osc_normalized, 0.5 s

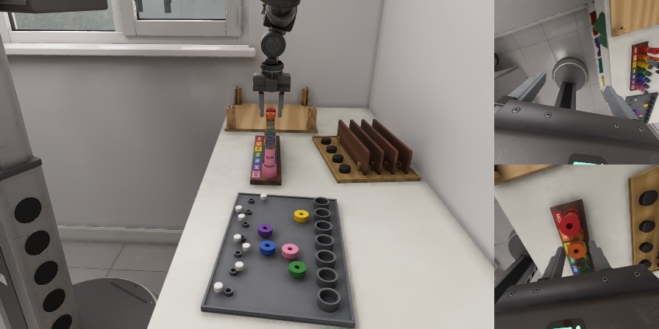R 524 -383 122, 0 0 -100, 47 -88 0, 45. L 457 10 418, 0 0 -100, 0 -100 0, 110. Camera -478 -911 473, 77 47 -42, 52 -85 0

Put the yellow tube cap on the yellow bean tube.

[-0.010, -0.003, 0.073, 0.000, 0.000, 0.000, 0.19, -0.001, -0.001, 0.000, 0.000, 0.000, 0.000, -1.00]
